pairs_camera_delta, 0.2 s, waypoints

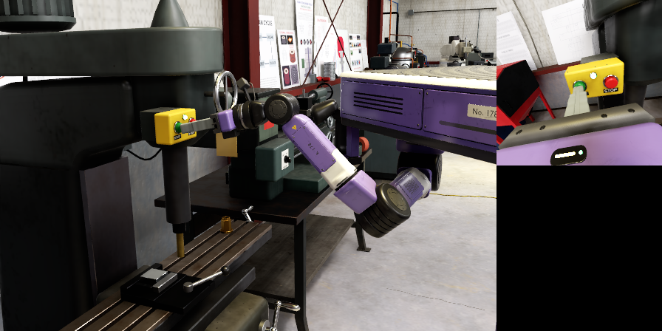R -160 -97 1280, -92 15 35, 31 -23 92, 0. Camera 720, -3 -97 -23

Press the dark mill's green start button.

position x=+35 y=+3 z=-16 rotation rx=+0.1 ry=-0.1 rz=+0.1
